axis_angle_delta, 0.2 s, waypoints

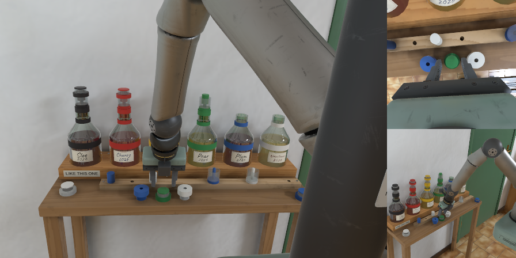R 503 241 795, 34 -1 -94, -3 -100 0, 46. Base. Camera -205 273 1228, 92 -14 -35, -13 -99 6

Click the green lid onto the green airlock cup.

position: 0.0 0.0 -1.1
base: 0.0 0.0 0.0
